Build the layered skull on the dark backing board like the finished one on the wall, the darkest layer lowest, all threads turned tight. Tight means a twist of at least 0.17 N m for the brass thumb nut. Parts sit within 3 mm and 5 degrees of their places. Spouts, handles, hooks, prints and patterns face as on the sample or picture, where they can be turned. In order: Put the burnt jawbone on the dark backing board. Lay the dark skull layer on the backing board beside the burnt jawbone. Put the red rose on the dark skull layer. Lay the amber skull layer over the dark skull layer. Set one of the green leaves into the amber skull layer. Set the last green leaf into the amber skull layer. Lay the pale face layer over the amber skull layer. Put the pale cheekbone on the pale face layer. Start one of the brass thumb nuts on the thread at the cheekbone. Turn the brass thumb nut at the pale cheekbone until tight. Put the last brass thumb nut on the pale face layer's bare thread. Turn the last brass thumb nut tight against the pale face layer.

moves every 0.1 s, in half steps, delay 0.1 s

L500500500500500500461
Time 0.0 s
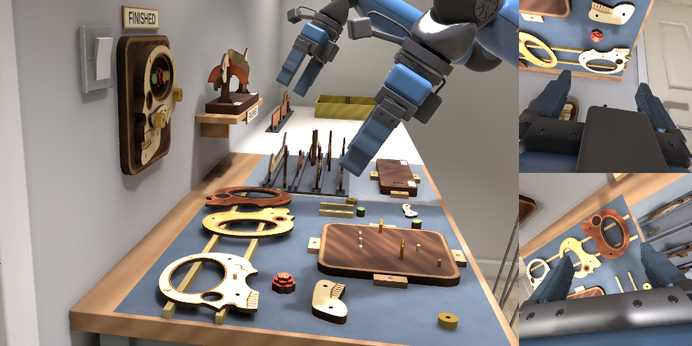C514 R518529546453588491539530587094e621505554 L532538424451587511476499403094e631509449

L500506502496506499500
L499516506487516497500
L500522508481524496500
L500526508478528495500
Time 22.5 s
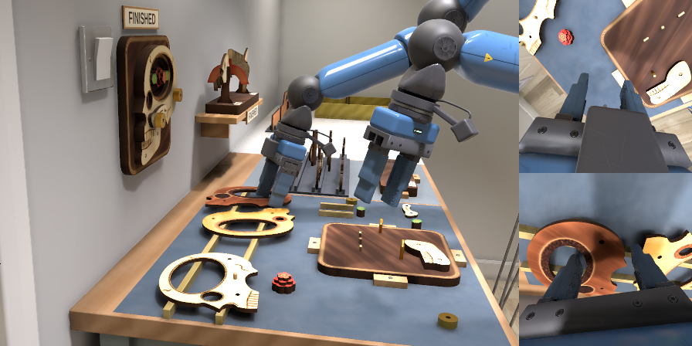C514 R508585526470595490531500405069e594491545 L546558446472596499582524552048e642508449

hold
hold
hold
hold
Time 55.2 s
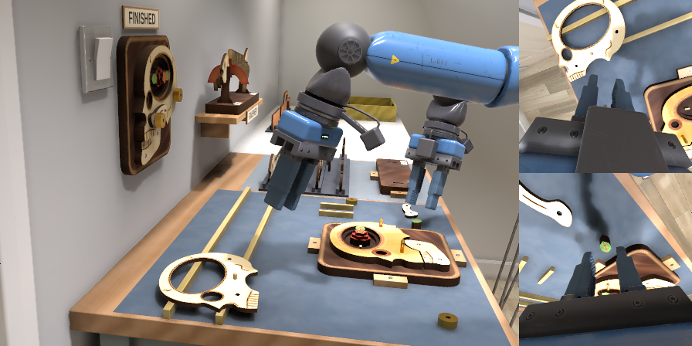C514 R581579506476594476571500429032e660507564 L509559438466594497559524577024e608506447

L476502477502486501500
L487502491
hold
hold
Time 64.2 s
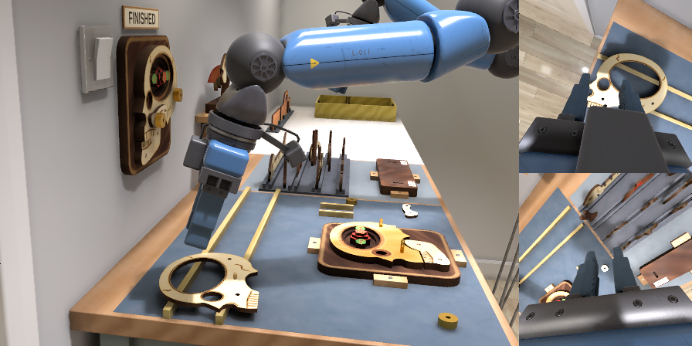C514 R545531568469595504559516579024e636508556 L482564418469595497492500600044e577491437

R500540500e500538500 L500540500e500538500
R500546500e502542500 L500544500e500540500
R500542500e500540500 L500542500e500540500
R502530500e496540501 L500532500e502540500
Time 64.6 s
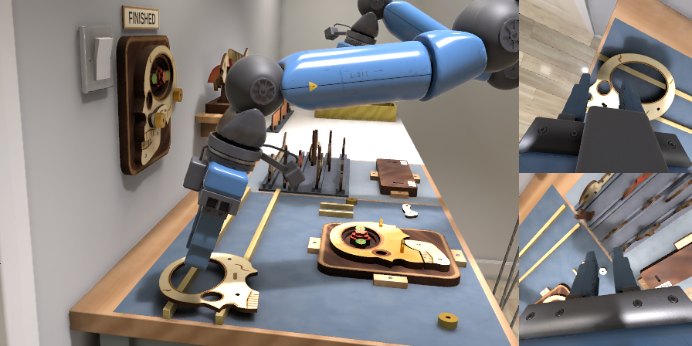C514 R545540568469595504559516579024e636515556 L482572418469595497492500600044e577498437

R502514500e496524501 L500514500e502526500
hold
hold
hold
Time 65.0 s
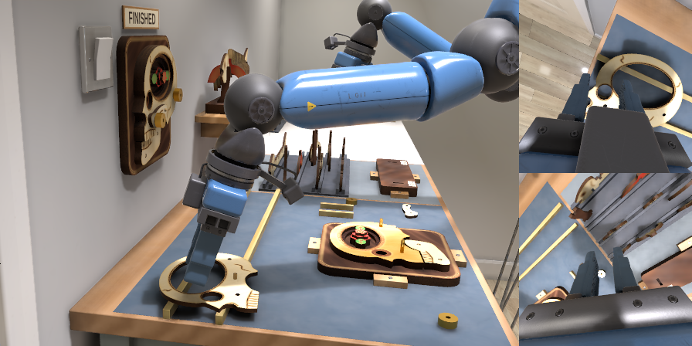C514 R545544568469595504559516579024e636521556 L482576418469595497492500600044e577504437

hold
L496514501
L494528499
L492532500
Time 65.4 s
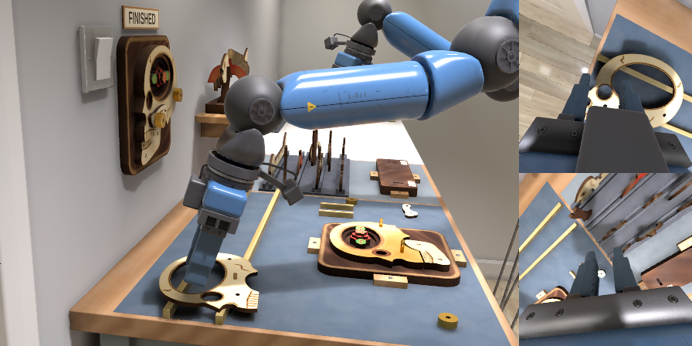C514 R545544567469595504559516579024e636521556 L482578418469595497492500600044e575502436

L491530498
L494526499
L494518499
hold
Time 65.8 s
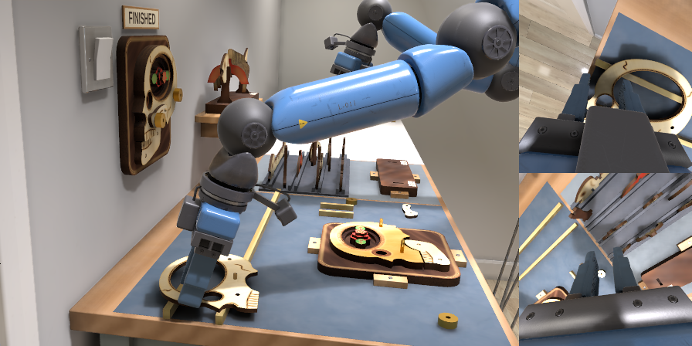C514 R545544567469595504559516579024e636521556 L480584417469595497492500600044e571499435

hold
hold
hold
L500500500500500500481
hold
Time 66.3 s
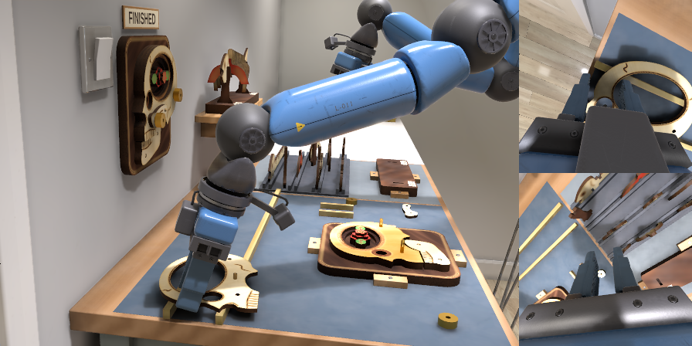C514 R545544567469595504559516579024e636521556 L480585417469595497492500600044e570498435

L500500500
hold
hold
hold
L514490509500500500495
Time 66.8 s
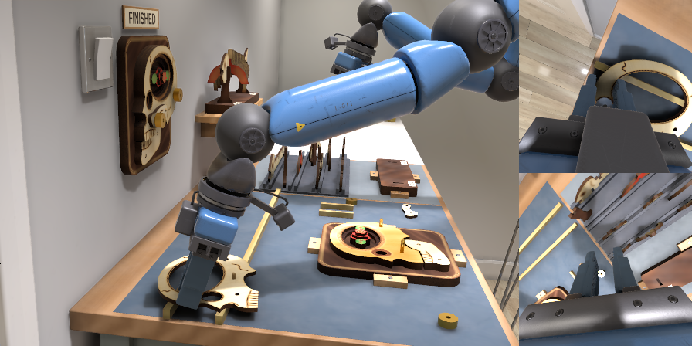C514 R545544568469595504559516579024e636521556 L480585417469595497492500600028e570498435

L533480519
L555478532500502500500
L572478544500504500500
L584482552
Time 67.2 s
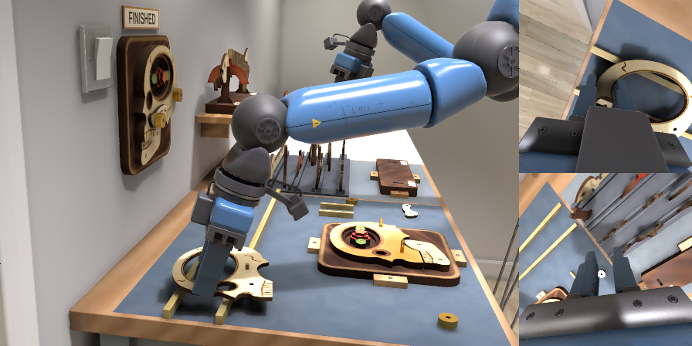C514 R545544567469595504559516579024e636521556 L486582421469595497492500600027e581507439

L589484555500502500500
L591486554500504500500
L591486554
L591488554502502500500
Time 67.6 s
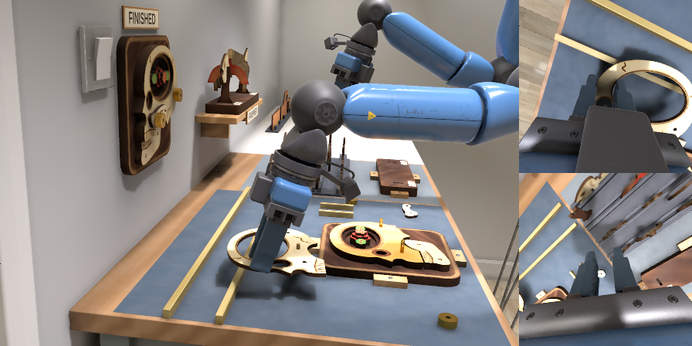C514 R545544568469595504559516579024e636521556 L508578434469595498495501600027e608519446

L592488556502504500500
L592486556
L591486554
L584490552500502500500
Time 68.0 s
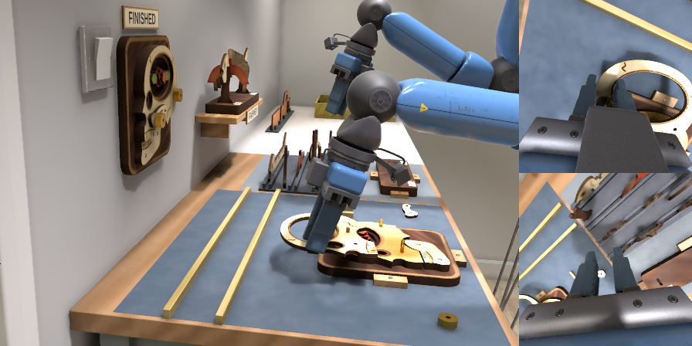C514 R545544567469595504559516579024e636521556 L526575445469595499497500600027e624521448

L577496546500504498500
L557504534
L534512521502502500500
R498500500 L515510511
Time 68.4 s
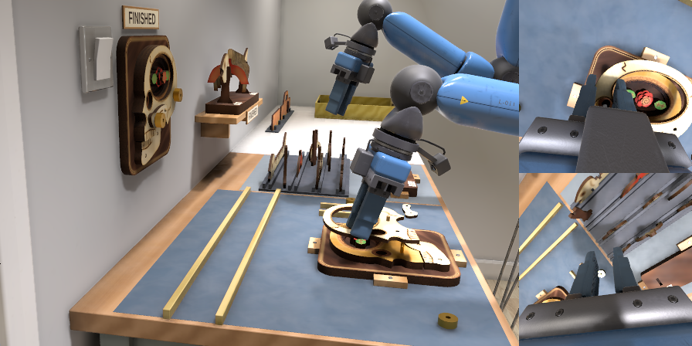C514 R545544568469595504559516579024e636521556 L542574455469595499498501600027e640521448

hold
hold
hold
L500502500500502500500
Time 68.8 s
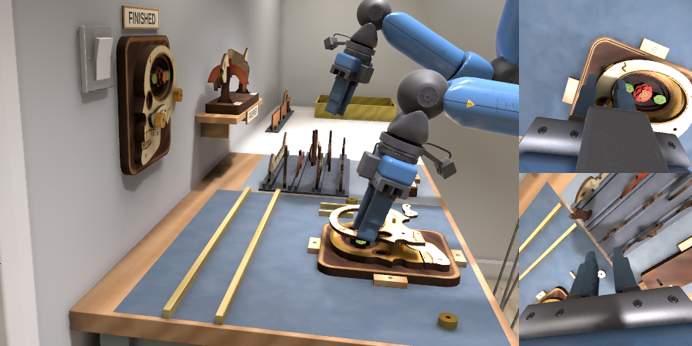C514 R545544568469595504559516579024e636521556 L544575456469595500499500600027e642521447

L500506502500504500500
L500510502500504500500
L500512500
L500514500
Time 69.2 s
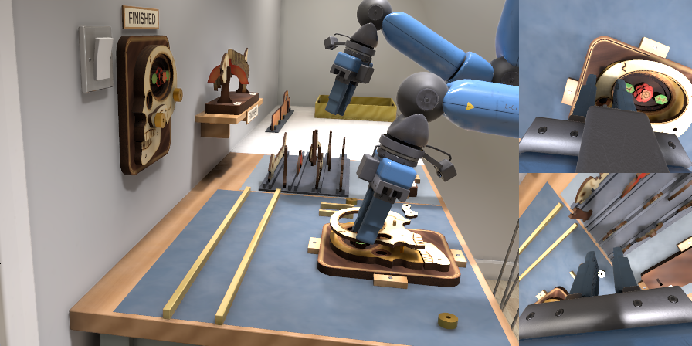C514 R545544568469595504559516579024e636521556 L544577456469595500501500600027e642521447

L500516500
L500518500
L500520500
L500514500
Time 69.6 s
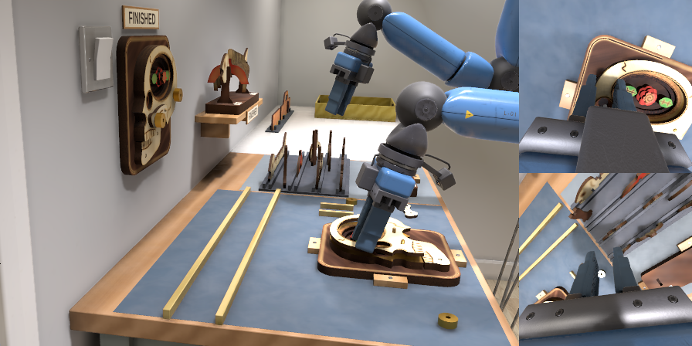C514 R545544568469595504559516579024e636521556 L544581456469595500501500600027e642521447

hold
R500500500
L502504500500500498505
hold
L502504500500500500510
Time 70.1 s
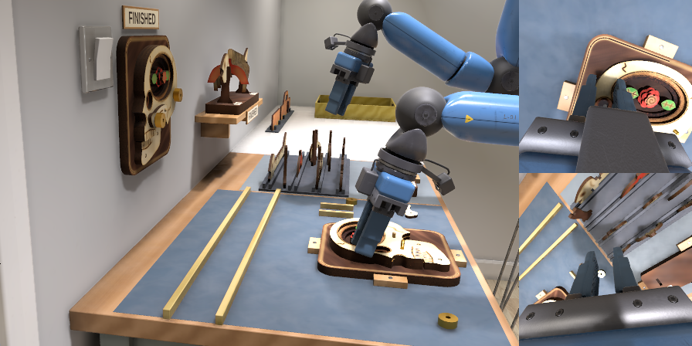C514 R545544568469595504559516579024e636521556 L544582457469595500501500600027e642521447

L502502500500500500508
hold
hold
hold
hold
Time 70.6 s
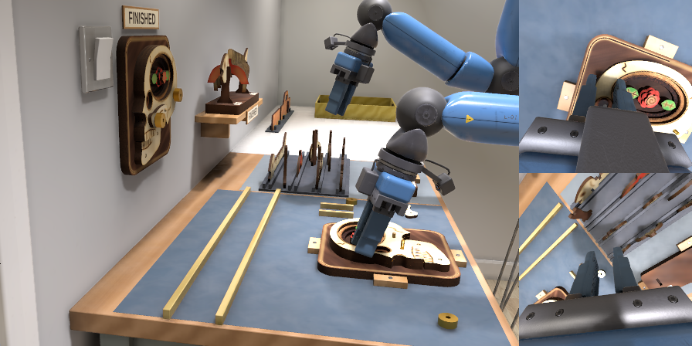C514 R545544568469595504559516579024e636521556 L544582457468595500501500600027e642521447

hold
hold
hold
hold
L507482503502500500500
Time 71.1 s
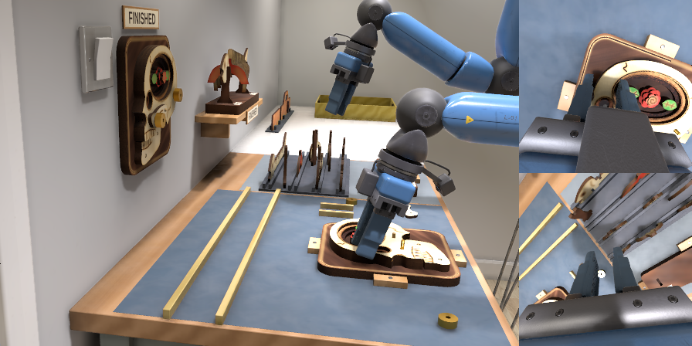C514 R545544568469595504559516579024e636521556 L544582456469595500501500600035e642521447

L516462508504496499500
L529456526507486496500
L535460545513478493500
L536472555514472490500
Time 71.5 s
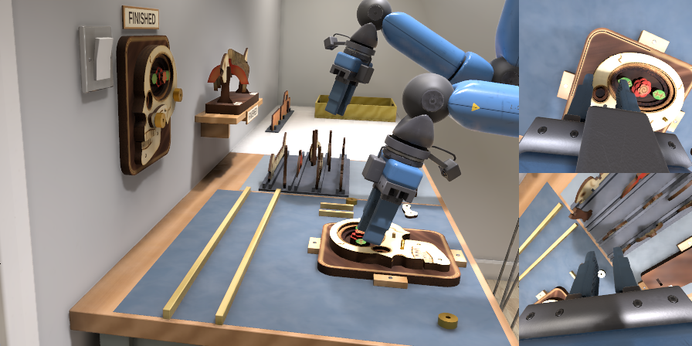C514 R545544568469595504559516579024e636521556 L548576459470595502496497600035e645520446

L532488558516470490500
L528498557516470490500
L526504558516468488500
L526506558516468488500
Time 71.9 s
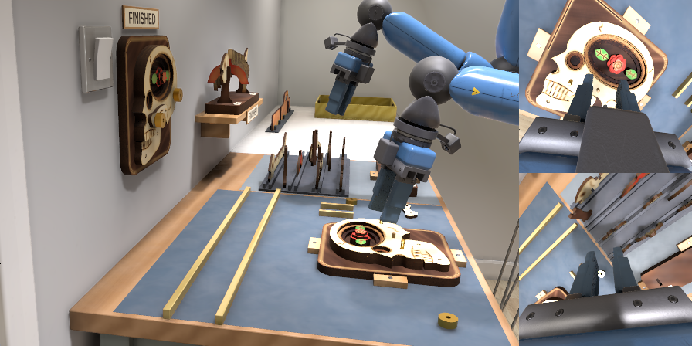C514 R545544568469595504559516579024e636521556 L555572472476597506473487596035e645520444

L526506558514470489500
L528504559514470489500
L528504559514470489500
L526506558513468487500
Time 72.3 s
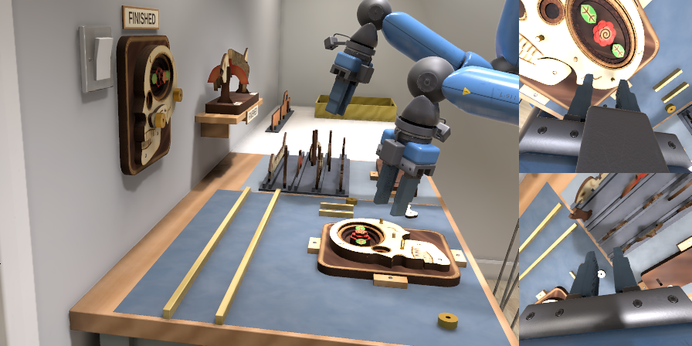C514 R545544568469595504559516579024e636521556 L561573485482598512450481585035e643520442

L526506558513468487500
L526504558513470487500
L526504558511470487500
L526504558511470485500
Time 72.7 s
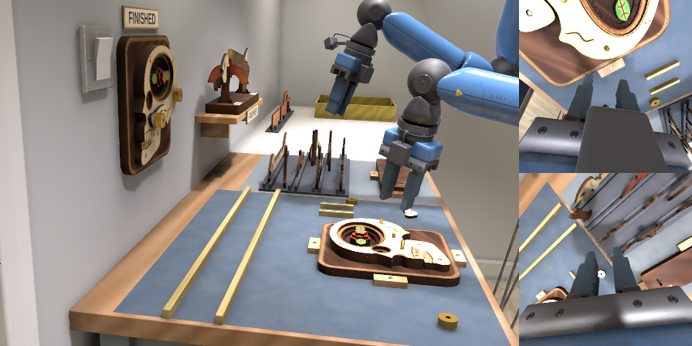C514 R545544568469595504559516579024e636521556 L567575498489598517429480568035e639521442

L526504558511468485500
L528504557510468483500
L526504558510470483500
L526506558508470484500
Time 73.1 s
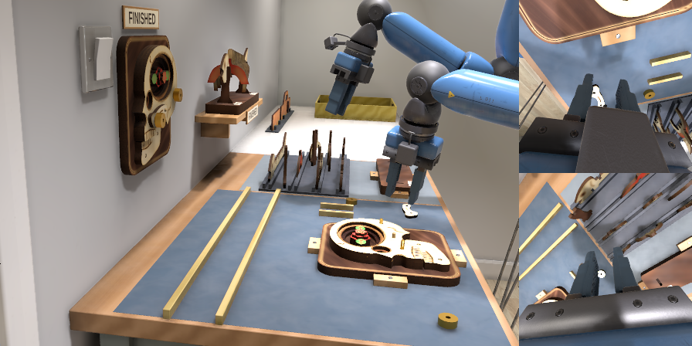C514 R545544568469595504559516579024e636521556 L573576510495597523413485547035e635521443

L526506558508470484500
L528508559508470484500
L526510556506472484500
L518512543505480488500
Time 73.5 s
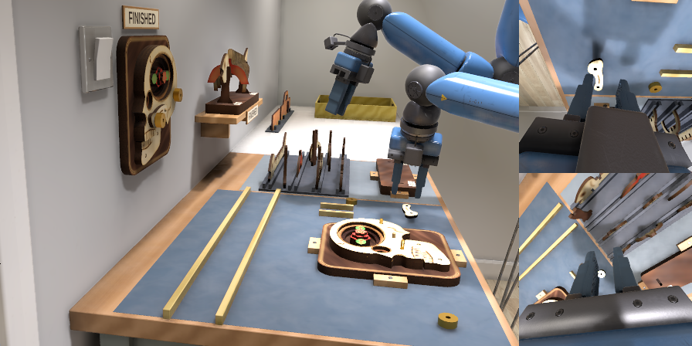C514 R545544568469595504559516579024e636521556 L580578525502596529403495522035e630521448

L510514526504488493500
L505510513501494496500
hold
hold
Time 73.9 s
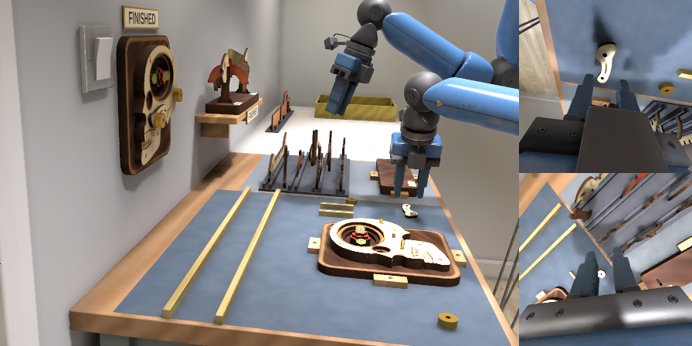C514 R545544568469595504559516579024e636521556 L582580530504595530401500514035e629521450

hold
hold
L501512504500500500494
L502524508
L500528510
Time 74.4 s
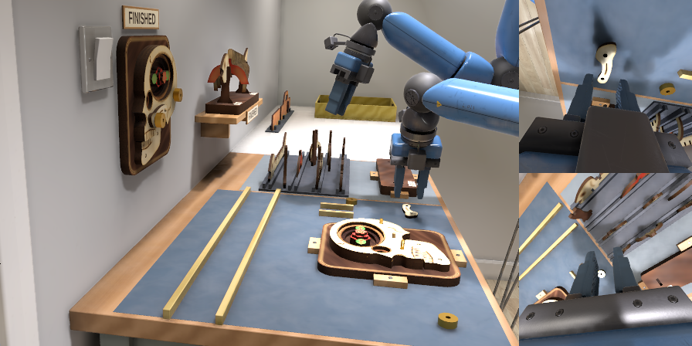C514 R545544568469595504559516579024e636521556 L582581531504595530401500514035e628521450

L500526508
L501522506
L501516506
L501508504
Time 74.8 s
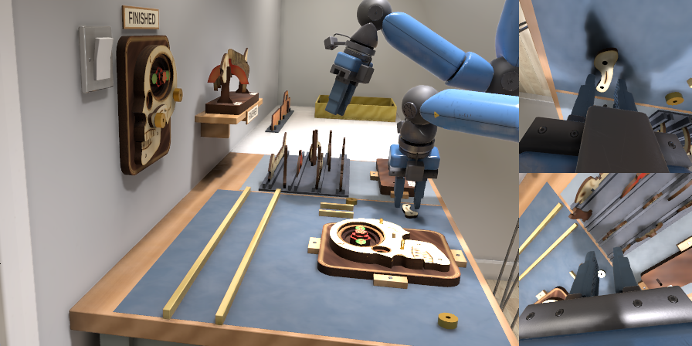C514 R545544568469595504559516579024e636521556 L582587532505595530401500514029e627521451

hold
hold
hold
L500500500500498500481
hold
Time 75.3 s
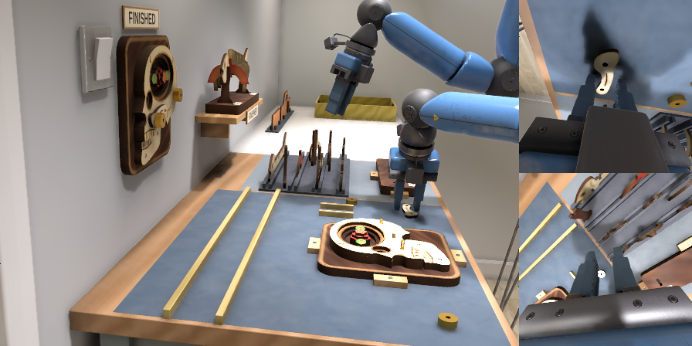C514 R545544568469595504559516579024e636521556 L582588533504595530401500514029e627521452

hold
hold
hold
hold
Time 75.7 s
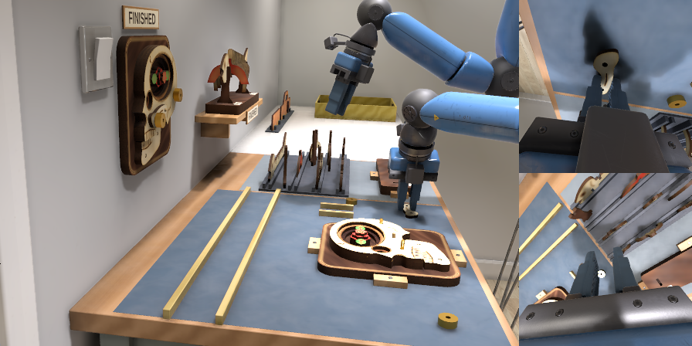C514 R545544568469595504559516579024e636521556 L582588533504595530401500513014e627521452

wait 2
L494486485500500500504
L488474466
L480470441500498500500
L473470420500496500500
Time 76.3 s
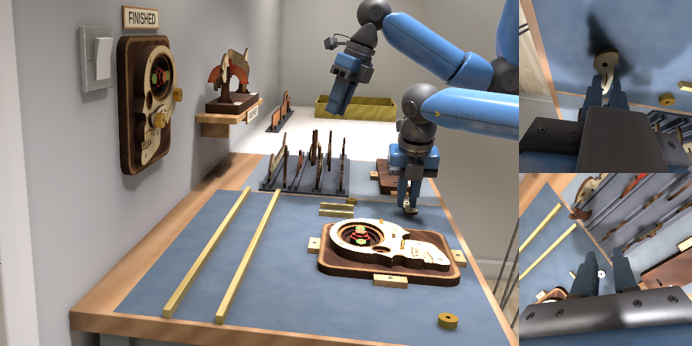C514 R545544568469595504559516579024e636521556 L580584526504595531401500513014e630521448

L470472408500494500500
L470474407500494500500
L468476407498496500500
L467476405498496500500
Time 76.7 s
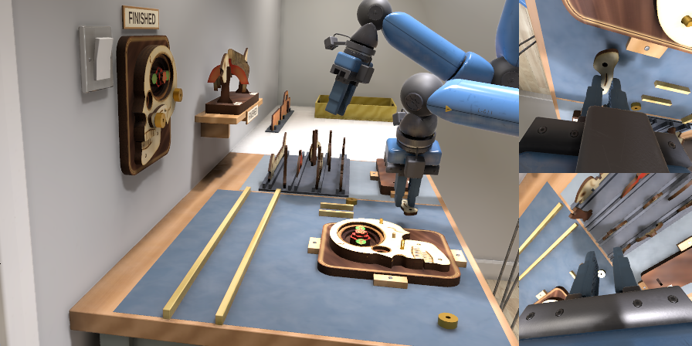C514 R545544568469595504559516579024e636521556 L574578508503595532400500509014e636521443

L467476405498494500500
L467476405498494500500
L467478405498496500500
L467480405498496500500
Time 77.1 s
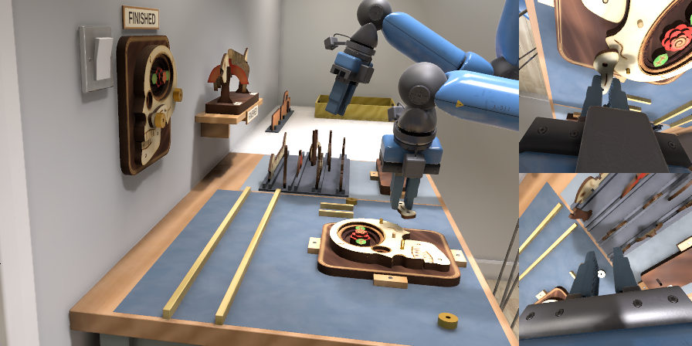C514 R545544568469595504559516579024e636521556 L566573487502595532400500505014e642520444

L469492413498496500500
L474506424498496500500
L483520453
L491526480
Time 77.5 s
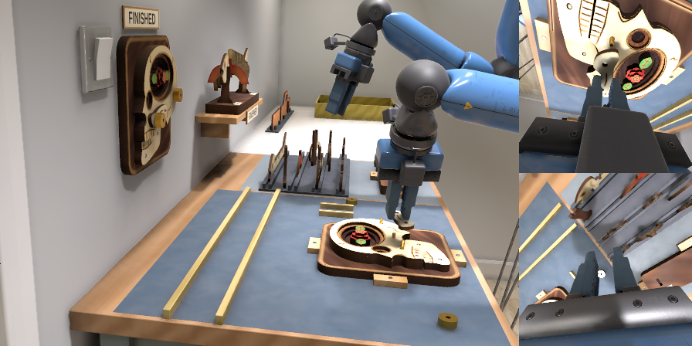C514 R545544568469595504559516579024e636521556 L560572469501595532400500502014e640521448

L496518493
hold
hold
hold
L500502502
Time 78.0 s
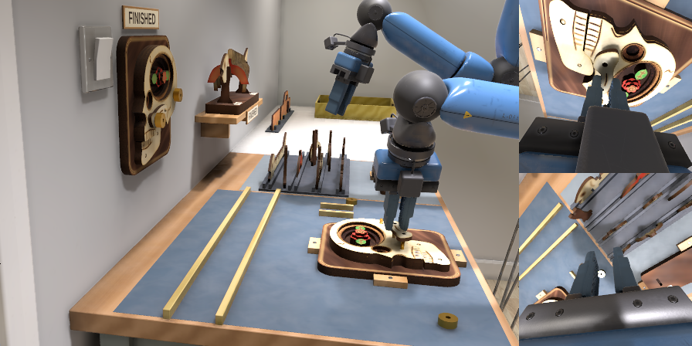C514 R545544568469595504559516579024e636521556 L560575468501595531400500502014e639521449

L500504502
L500508500500502500500
L502512500
L500512500
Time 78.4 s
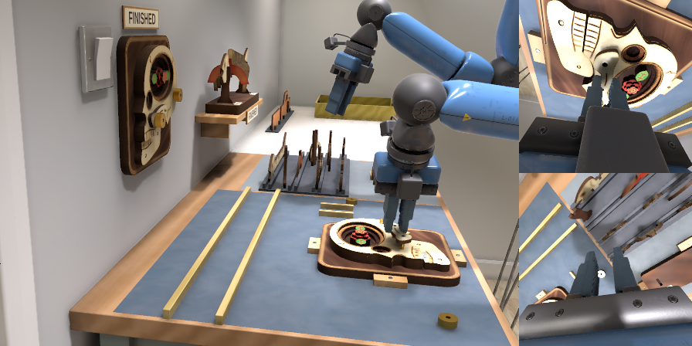C514 R545544568469595504559516579024e636521556 L560577468501595531400500503014e639521448

L500512500
L500514500
L500516500
L500516500
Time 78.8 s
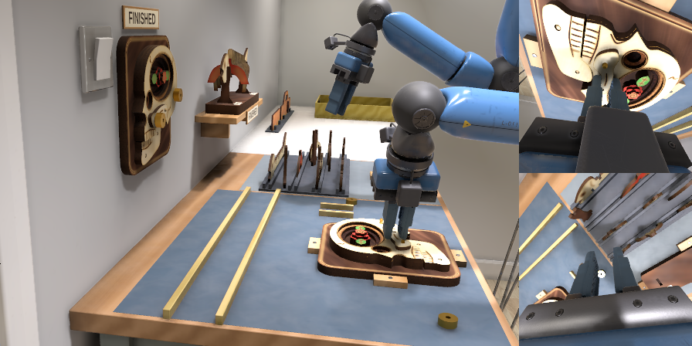C514 R545544568469595504559516579024e636521556 L560580468501595531400500503014e639521448

L500516500
hold
hold
hold
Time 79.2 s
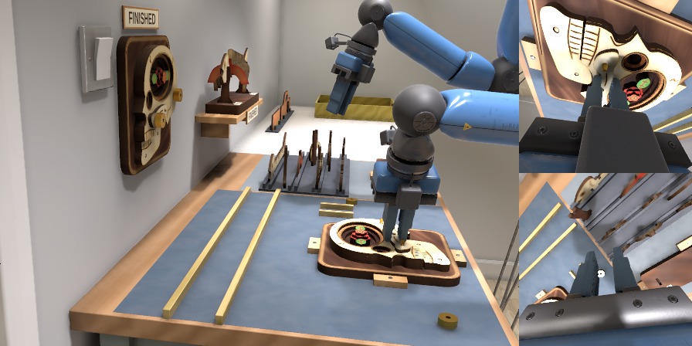C514 R546544568469595504559516579024e636521556 L560580468500595531400499503014e639521449

L500508500500500498525
L500504500
L500502500
hold
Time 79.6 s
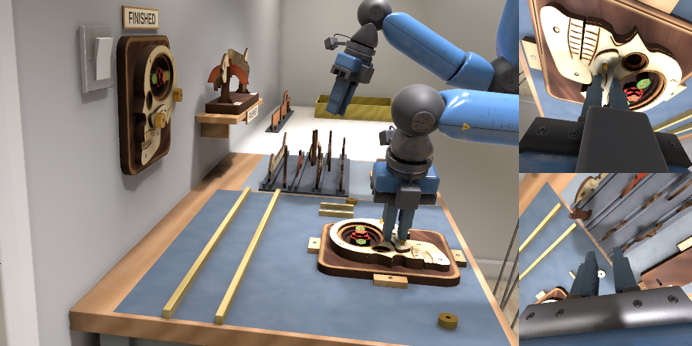C514 R545544568469595504559516579024e636521556 L560581468501595531400500503018e639521449

hold
hold
hold
hold
L502486483498496499500
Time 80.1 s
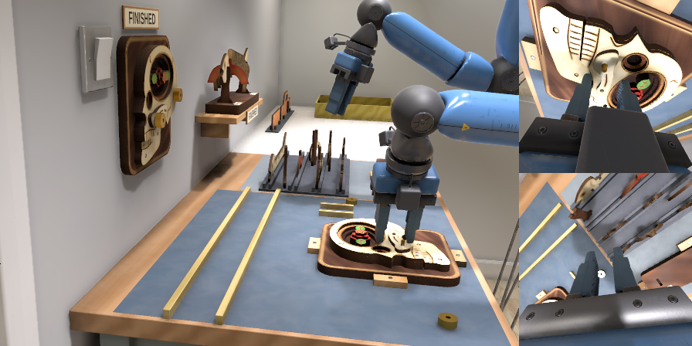C514 R545544568469595504559516579024e636521556 L560581468501595531400500503039e639521448

L503474460496492499500
L506478431491484496500
L512488403484478494500
L513496390480474494500
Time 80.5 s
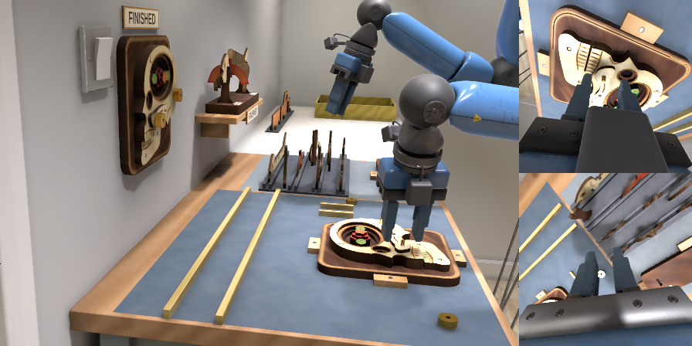C514 R545544568469595504559516579024e636521556 L561576453501597524400503492039e640521450

L512502388480472494500
L512504386480472494500
L512504386479472497500
L512506394479474499500
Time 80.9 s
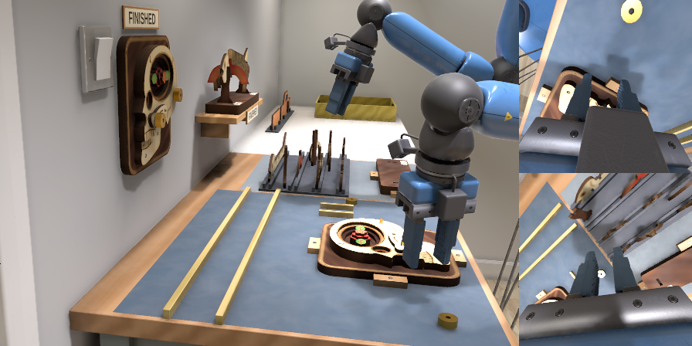C514 R545544568469595504559516579024e636521556 L563577431500599512404504473039e639521452

L509510407483476498500
L507514435487482499500
L503516462492490500500
L502512483
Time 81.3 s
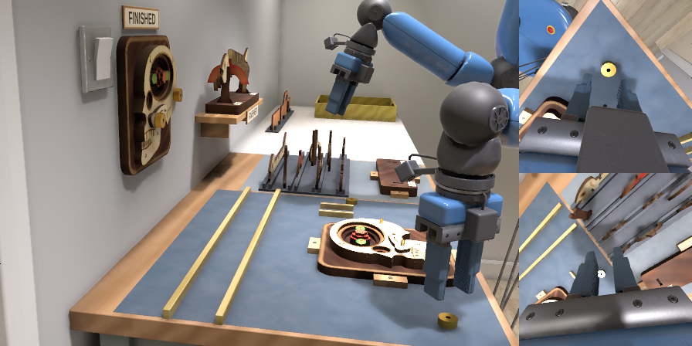C514 R545544568469595504559516579024e636521556 L565579414500600502409501458039e635521452

hold
L500500500498500500500
hold
L500502500
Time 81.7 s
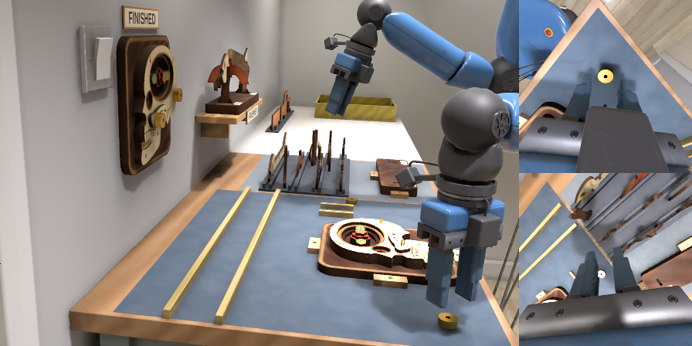C514 R545544568469595504559516579024e636521556 L565580413500600500410500457039e635521452

L500512500
L500524500500498500500
L500530500
L500530500
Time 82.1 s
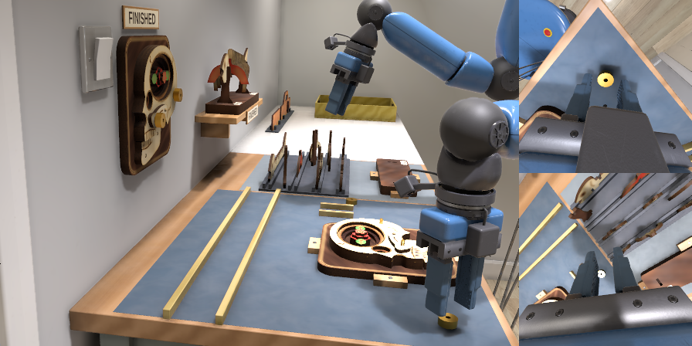C514 R545544568469595504559516579024e636521556 L565584413500600500410500456039e635521452

L498524500
L500516500
L500508500
hold
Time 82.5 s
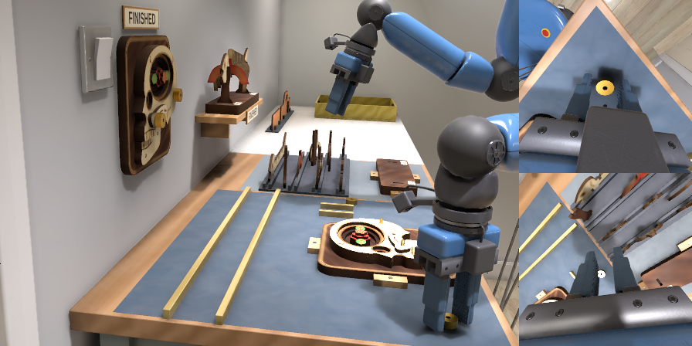C514 R545544568469595504559516579024e636521556 L565589413500600500410500456039e635521452

hold
hold
L500500500500500500481
hold
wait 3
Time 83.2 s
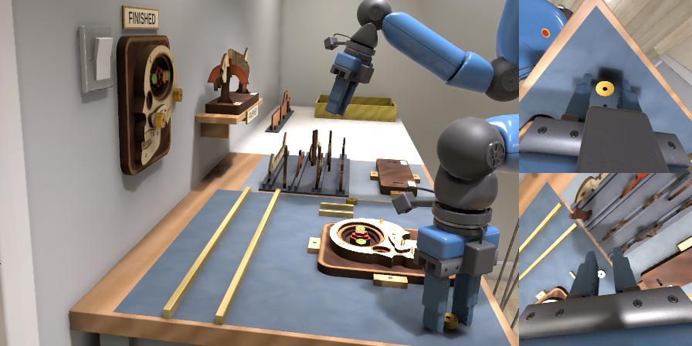C514 R545544568469595504559516579024e636521556 L565589413500600500410500456027e634521451

hold
hold
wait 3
L500490518500492500500
L497480540500484500500
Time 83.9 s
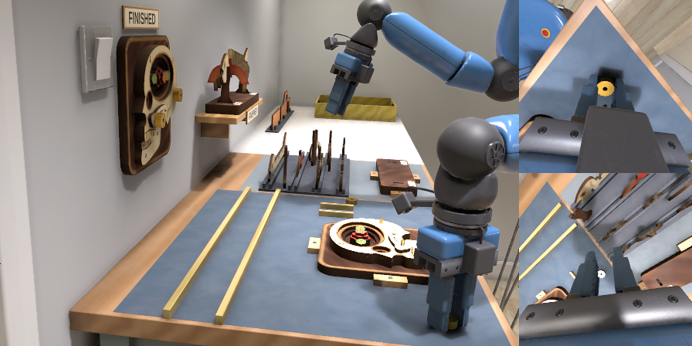C514 R545544568469595504559516579024e636521556 L565588414500600500411500454024e635521452

L495470565500476500500
L493464584502468500500
L491460593502464500500
L492458594502462500500
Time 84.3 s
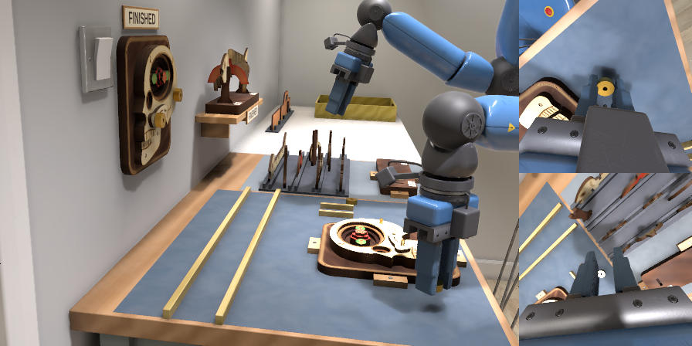C514 R545544568469595504559516579024e636521556 L564582429500600500422500438024e639521452

L491458593502464500500
L491462593502464500500
L492476588502466500500
L494490578502470500500
